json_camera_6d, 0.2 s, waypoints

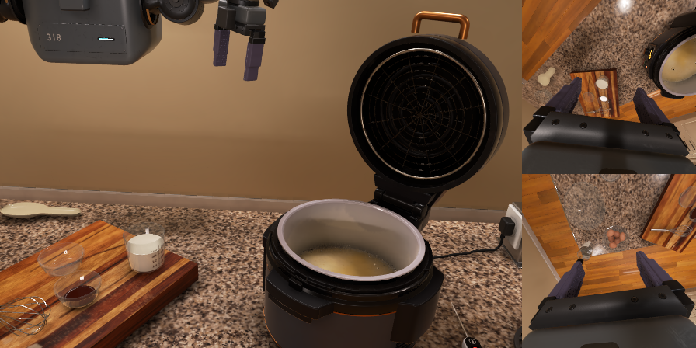R -849 -200 725, -3 90 43, 100 5 -4, 94. L -53 -218 914, -15 88 45, 64 43 -64, 94. Camera 669, 3 -90 -43
{"right": {"position": [-0.849, -0.200, 0.725], "rotation": [0.054, -0.429, 0.902, 0.998, 0.046, -0.038], "gripper": 0.094}, "left": {"position": [-0.053, -0.218, 0.914], "rotation": [0.756, -0.194, 0.625, 0.638, 0.432, -0.637], "gripper": 0.094}}

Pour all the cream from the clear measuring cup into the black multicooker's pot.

{"right": {"position": [-0.849, -0.200, 0.725], "rotation": [0.054, -0.429, 0.902, 0.998, 0.046, -0.038], "gripper": 0.094}, "left": {"position": [-0.064, -0.197, 0.922], "rotation": [0.913, -0.005, 0.408, 0.357, 0.492, -0.794], "gripper": 0.094}}
